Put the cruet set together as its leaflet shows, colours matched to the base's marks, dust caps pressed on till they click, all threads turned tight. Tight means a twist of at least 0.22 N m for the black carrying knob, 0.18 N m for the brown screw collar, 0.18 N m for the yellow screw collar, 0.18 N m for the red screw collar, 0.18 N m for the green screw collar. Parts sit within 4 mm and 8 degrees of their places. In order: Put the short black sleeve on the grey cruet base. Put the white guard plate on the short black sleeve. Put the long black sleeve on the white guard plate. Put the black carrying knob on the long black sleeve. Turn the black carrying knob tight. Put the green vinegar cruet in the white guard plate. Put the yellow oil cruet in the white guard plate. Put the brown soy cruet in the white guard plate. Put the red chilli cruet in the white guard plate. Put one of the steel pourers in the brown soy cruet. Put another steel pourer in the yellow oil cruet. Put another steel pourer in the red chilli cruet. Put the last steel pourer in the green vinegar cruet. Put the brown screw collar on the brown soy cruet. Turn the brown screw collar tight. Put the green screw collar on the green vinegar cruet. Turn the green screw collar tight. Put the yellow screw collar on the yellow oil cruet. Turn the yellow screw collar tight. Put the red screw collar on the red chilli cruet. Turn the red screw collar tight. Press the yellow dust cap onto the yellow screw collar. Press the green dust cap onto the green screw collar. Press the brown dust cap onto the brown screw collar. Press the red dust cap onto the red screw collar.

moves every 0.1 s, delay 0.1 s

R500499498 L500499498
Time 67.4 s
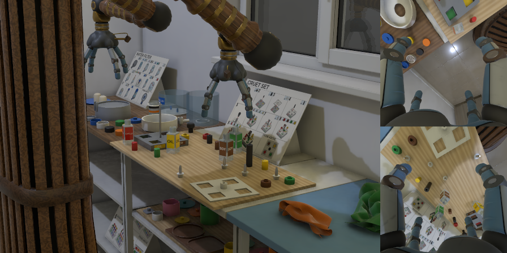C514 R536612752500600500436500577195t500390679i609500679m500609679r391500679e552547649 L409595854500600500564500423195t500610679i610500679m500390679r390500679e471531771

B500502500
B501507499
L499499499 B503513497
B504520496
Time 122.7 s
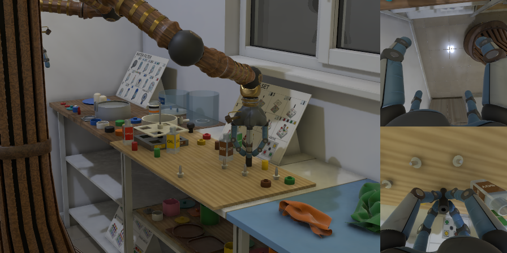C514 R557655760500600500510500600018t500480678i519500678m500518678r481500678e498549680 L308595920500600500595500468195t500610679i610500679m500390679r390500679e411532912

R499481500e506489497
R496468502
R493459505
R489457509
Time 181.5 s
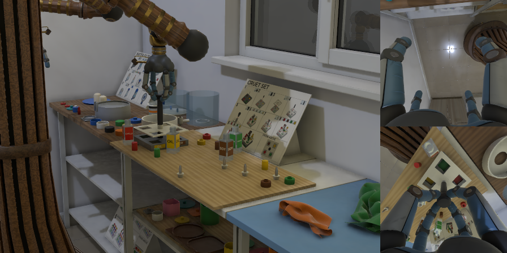C514 R469618836500600500589500547029t500476677i525499677m502525678r476500678e503554737 L308595920500600500595500468195t500610679i610500679m500390679r390500679e411532912

R499498499501515500500i475503485m498474485r525499485
R499498499500516500500e495507501
R499498500500515499500
R499498500500511499500i474505485m495474485r524497486
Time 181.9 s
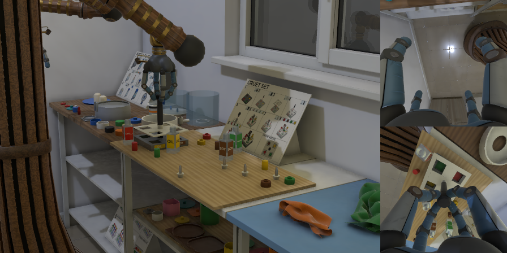C514 R469618835500600500597500525029t500476677i525498678m503525678r477501677e500558737 L308595920500600500595500468195t500610679i610500679m500390679r390500679e411532912

R499498500500507500500
R499498500501506500500
R499498500501506500500
R499498500500506500500
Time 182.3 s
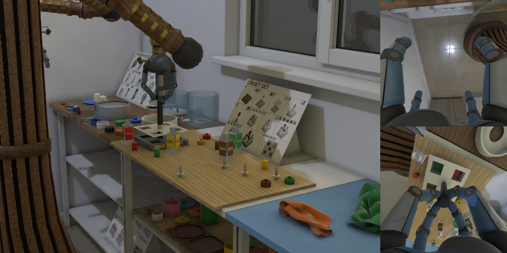C514 R469618836500600500599500512029t500476677i525498678m503525678r476501678e499560736 L308595920500600500595500468195t500610679i610500679m500390679r390500679e411532912

R499498500500505500500i474507485m494474485r524496486
hold
hold
R499498500500513499500e496504502
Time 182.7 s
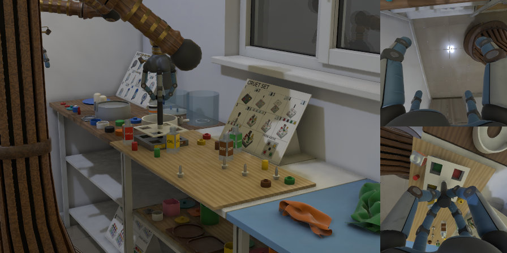C514 R469618836500600500600500507029t500476677i525498678m503525678r476501678e498561736 L308595920500600500595500468195t500610679i610500679m500390679r390500679e411532912

R499498500500523500500i474508485m493474485r524495486e497503502
R499498500500516500500
R500498499500506500500m492474485r525493485
hold
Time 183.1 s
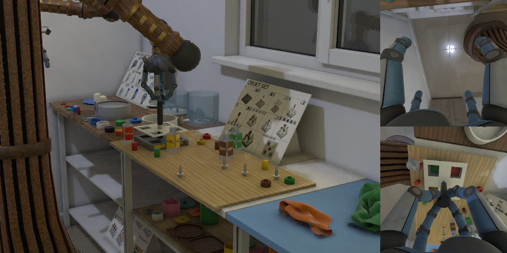C514 R469618836500600500599500487029t500476677i525497677m503525678r476502678e497562736 L308595920500600500595500468195t500610679i610500679m500390679r390500679e411532912

Ri475511485m491474485r525492485
R499498499501502500500
R499498499501507500500i475512485m490474485r525491485e499501501
R499498499500512500500e502497503
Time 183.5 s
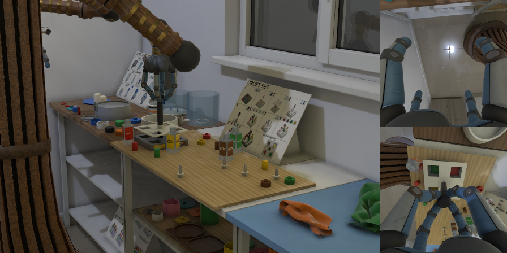C514 R469618836500600500599500484029t500476677i525497677m503525678r476502678e497562736 L308595920500600500595500468195t500610679i610500679m500390679r390500679e411532912

R499498499500509500500i475513485m489474485r525490485
hold
Ri475514485r525489485
R500498499500502500500
Rt500512493i480507488m496480489r520496489
Rt500504498i493504497m497493497r507497497
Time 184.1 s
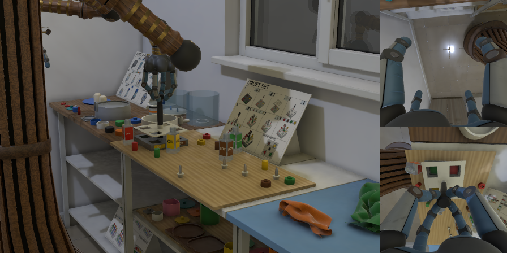C514 R469618836500600500597500476029t500476677i525497677m503525678r476502678e497562736 L308595920500600500595500468195t500610679i610500679m500390679r390500679e411532912

Rt500499500i501500500m500501500r499500500
Rt500499500m499501500
Rt500498500i502501500m499501500r499499500
Rt500498500i502501500m499502500r499499500
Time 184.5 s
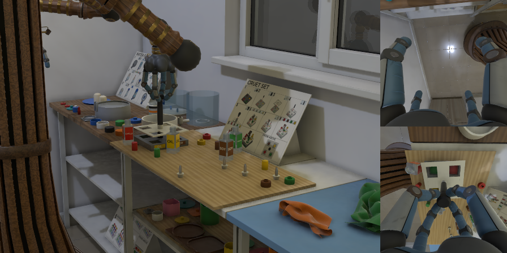C514 R469618836500600500597500475033t500475677i526496678m504527679r474503678e497562736 L308595920500600500595500468195t500610679i610500679m500390679r390500679e411532912

Rt500495500i505501500m499505500r495499500
R499500498t500495501i505502501m498505500r494498500
Rt500496501i504503501m498504500
Rt500498501i503502501m498502500r497498500
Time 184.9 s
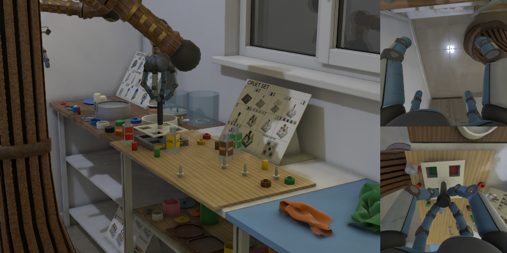C514 R469618836500600500597500475042t500470678i530497678m503531679r470502679e497562736 L308595920500600500595500468195t500610679i610500679m500390679r390500679e411532912

Ri502502500
Rt500499500m499501500
Rt500499500
hold
R499498499e503496502
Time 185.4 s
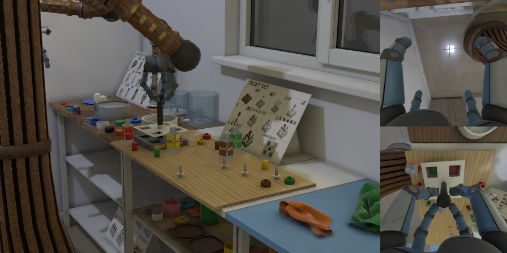C514 R469618836500600500597500475046t500467678i533500678m500533679r467500679e497562736 L308595920500600500595500468195t500610679i610500679m500390679r390500679e411532912

R499491499e511487504
R500483499e517478506
R500475502500497500500e515478509
R499473507500494500500e517473515
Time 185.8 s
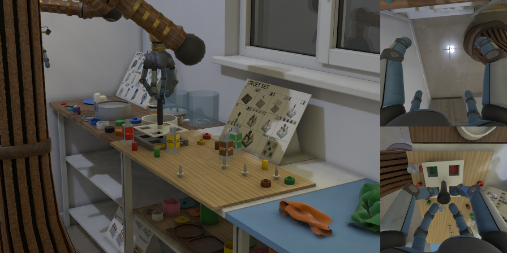C514 R469614836500600500597500475047t500467679i533500678m500533679r467500679e501557738 L308595920500600500595500468195t500610679i610500679m500390679r390500679e411532912

R498483518500491500500e517468525
R497496529500488500500e508476533
R495508538500485501500e497487538
R494517543501483501500e491492540
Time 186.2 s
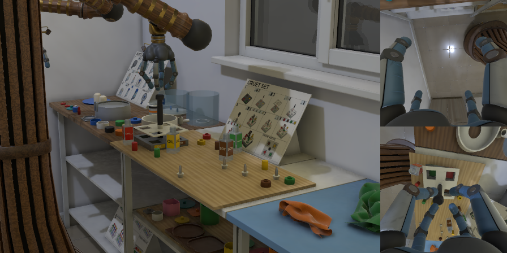C514 R468608846500600499600500491047t500467679i533500678m500533679r467500679e507545748 L308595920500600500595500468195t500610679i610500679m500390679r390500679e411532912

R495524542501482500500e488495539
R496528538501482500500e484501535
R496533532502483500500e480509528
R497538527502483500500e480510524
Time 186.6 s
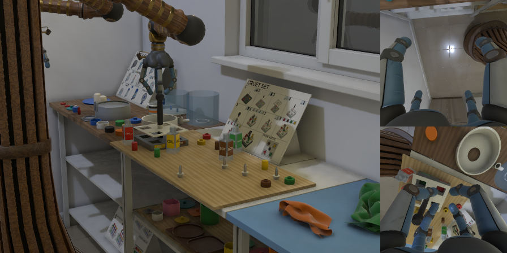C514 R466619865500600499598501518047t500467679i533500678m500533679r467500679e501543766 L308595920500600500595500468195t500610679i610500679m500390679r390500679e411532912

R498544521502482499500e482509521
R498547516502482499500e482510518
R499546509502484500500e484511512
R499542503501486500500e486511508
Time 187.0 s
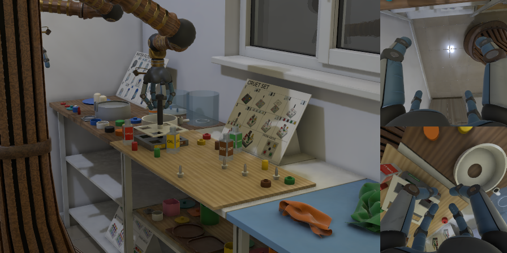C514 R465639875500600499590501543047t500467679i533500678m500533679r467500679e493547776 L308595920500600500595500468195t500610679i610500679m500390679r390500679e411532912

R500531500501490500500e489509505
R499520498502495500500
R500510498
hold
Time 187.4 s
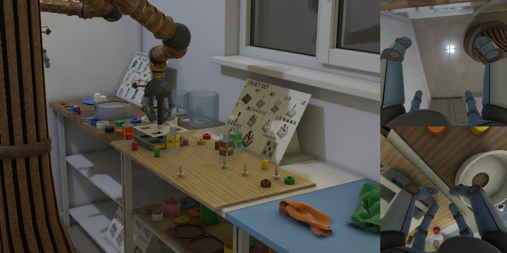C514 R465651876500600499584501554047t500467679i533500678m500533679r467500679e488550778 L308595920500600500595500468195t500610679i610500679m500390679r390500679e411532912

R500500498
hold
hold
R500499499
hold
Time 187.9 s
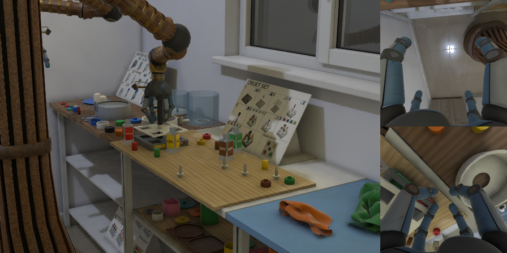C514 R465652875500600500584500554047t500467679i533500678m500533679r467500679e488551777 L308595920500600500595500468195t500610679i610500679m500390679r390500679e411532912

R501499497
R502499495
R502499495
R501499495
R501500496r498500501
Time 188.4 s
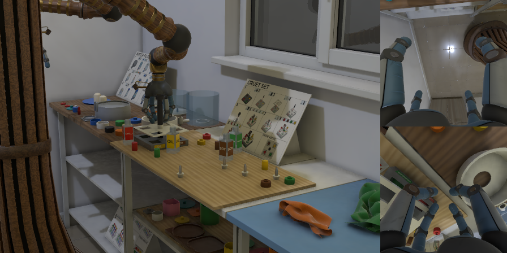C514 R466652874500600500584500554047t500467679i533500678m500533679r468500678e489551776 L308595920500600500595500468195t500610679i610500679m500390679r390500679e411532912

R501500497
R502500497r496500502
R503500497500502500500r495500502
R504500498500503500500
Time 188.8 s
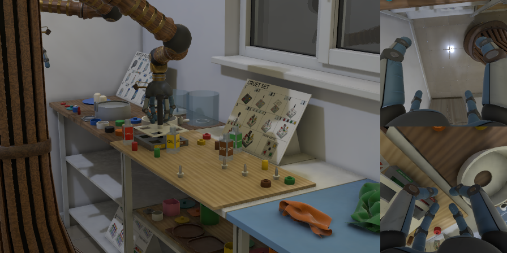C514 R467652874500600500584500554047t500467679i533500678m500533679r470500677e489551776 L308595920500600500595500468195t500610679i610500679m500390679r390500679e411532912

R505500498500503500500r492501503
R505500498500503500500
R504500498500503500500r490502503
Rr489502504
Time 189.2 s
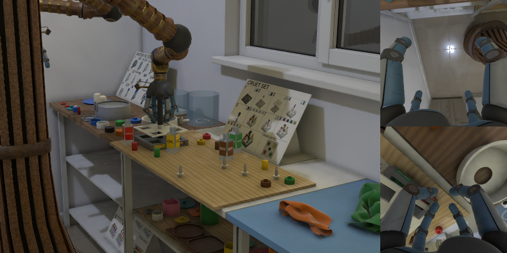C514 R468652874500600500586500550047t500467679i533500678m500533679r471499677e489552776 L308595920500600500595500468195t500610679i610500679m500390679r390500679e411532912

hold
Rr488503504
Rr487503504
R502501497r486503505
R503501497r486503505
R504501497501502500500r485503505
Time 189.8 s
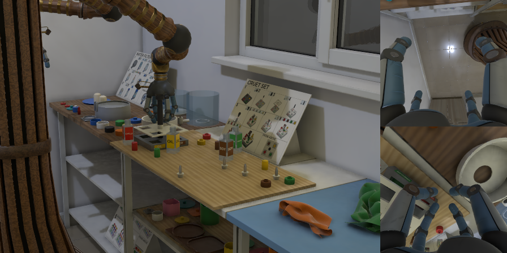C514 R468652874500600500587500549047t500467679i533500678m500533679r470499678e489552776 L308595920500600500595500468195t500610679i610500679m500390679r390500679e411532912

R505501497501503500500r485503505
R506501496500503500500r484504505
R506502496500502500500r483504505
R505502496500502500500
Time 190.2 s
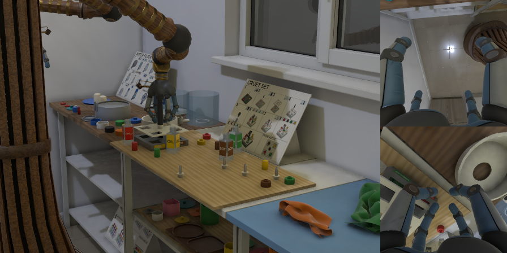C514 R470651874500600500589500546047t500467679i533500678m500533679r470499678e489552775 L308595920500600500595500468195t500610679i610500679m500390679r390500679e411532912

Rr482504505
Rr481505505
Rr480505506
Rr479505506
hold
R503502496r478506506
R504502496r477506506
R505502496501501500500
R505503496501502500500r476506506
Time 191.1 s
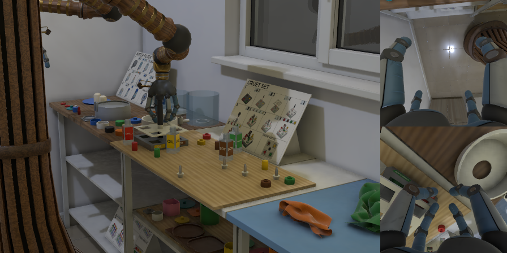C514 R470651874500600499590500544047t500467679i533500678m500533679r470499678e489552775 L308595920500600500595500468195t500610679i610500679m500390679r390500679e411532912

R505503496
R505503496500501500500r475506506
hold
Rr474506506
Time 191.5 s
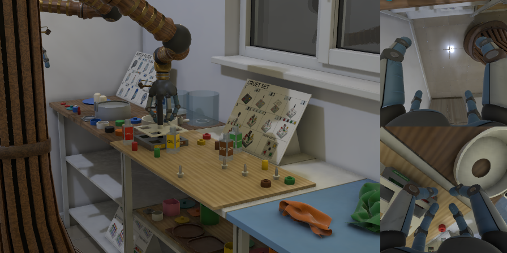C514 R471651874500600499591500542047t500467679i533500678m500533679r469499678e489552775 L308595920500600500595500468195t500610679i610500679m500390679r390500679e411532912

Rr474506507
hold
Rr473506507
R502503497e500498501
R502503498
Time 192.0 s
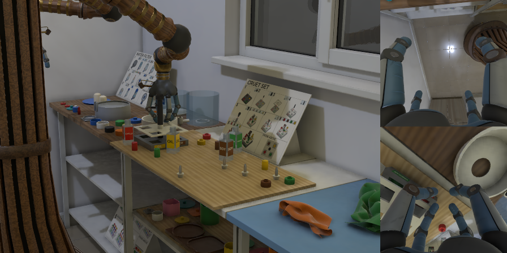C514 R471651874500600499591500542047t500467679i533500678m500533679r468500678e489552775 L308595920500600500595500468195t500610679i610500679m500390679r390500679e411532912

R501504500r474506506
R501504500
R501504499
hold
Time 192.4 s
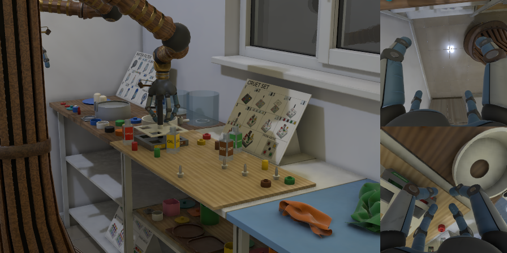C514 R470651876500600499591500541047t500467679i533500678m500533679r463500680e488551778 L308595920500600500595500468195t500610679i610500679m500390679r390500679e411532912

Rr481506504
Rr482506504
R503503496t500496500i503500500m500503500r480505503
R503496496
R503487497m500503500
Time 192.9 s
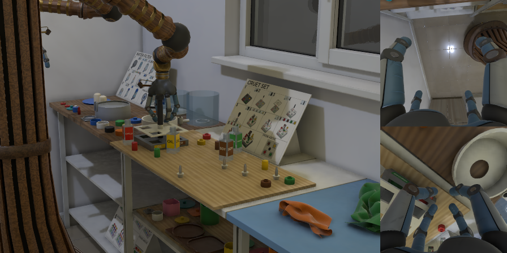C514 R470651876500600499591500541048t500466679i534500678m500534679r462501680e488551778 L308595920500600500595500468195t500610679i610500679m500390679r390500679e411532912

R503473497r483503503
R502464496r489501502e513486497
R505468494501499500500i501500500r511497497e514486495
R510477488500498500500r517495496e512491492
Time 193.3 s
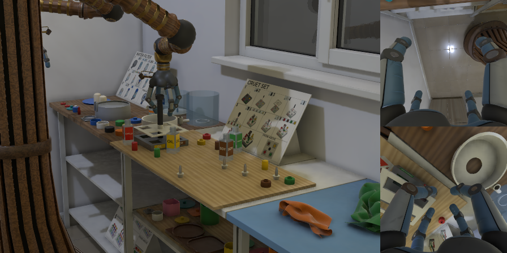C514 R472639875500600500591500542054t500463679i536500678m500536679r444505683e493547775 L309595920500600500595500468195t500610679i610500679m500390679r390500679e411532912

R521485478500496500500r517496496e516494480
R531489469500495500500e520495470
R537492464500494501500e520495466
R538494463499494501500e518494466
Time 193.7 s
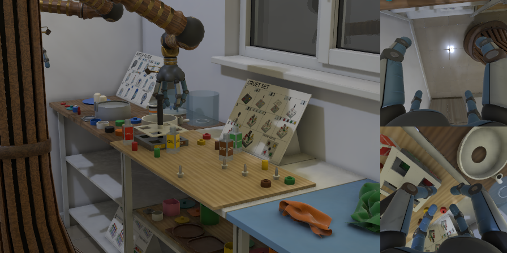C514 R482633865501600501588499548054t500463679i537500678m500536679r462500679e501544765 L308595920500600500595500468195t500610679i610500679m500390679r390500679e411532912

R538495463499494500500e516494466
R537496463499494500500e514495466
R538496463499495500500e513493467
R537497463499495500500e511492467
